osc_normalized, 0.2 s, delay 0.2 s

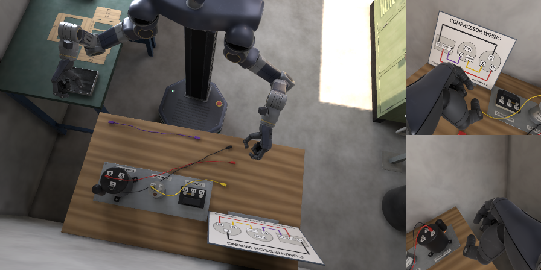R 500 -360 346, 51 57 -64, 74 -67 0, 13, tips 17 27 107, 18 67 108, 6 44 74, -10 40 66, -21 39 59. L 502 362 264, 51 -57 -64, -74 -67 1, 9, tips 17 -29 107, 18 -64 107, 7 -43 74, -10 -40 66, -21 -39 59. Base. Camera 854 220 1360, -32 -4 -95, -27 96 5

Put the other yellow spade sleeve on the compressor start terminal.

[-0.002, 0.005, 0.002, 0.000, 0.000, 0.000, 0.73, 0.000, 0.000, 0.000, 0.000, 0.000, 0.000, 0.000, 0.000, 0.000, 0.000, 0.000, 0.000, 0.000, 0.000, 0.000, -0.002, 0.004, -0.001, 0.000, 0.000, 0.000, 0.80, 0.000, 0.000, 0.000, 0.000, 0.000, 0.000, 0.000, 0.000, 0.000, 0.000, 0.000, 0.000, 0.000, 0.000, 0.000, -0.016, 0.300, 0.098]
